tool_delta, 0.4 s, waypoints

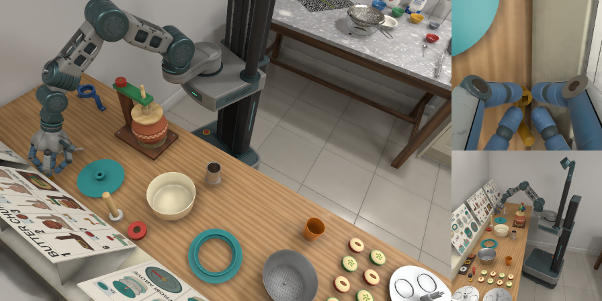R -543 864 567, -24 90 -37, -94 -31 -14, 22, tips 0 -20 158, 21 0 158, 0 21 157, -20 0 157. Base. Camera 921, 5 79 62, 100 -7 0

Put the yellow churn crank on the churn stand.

R490492524500500500501i500500499m500500500r500500500 B500500500
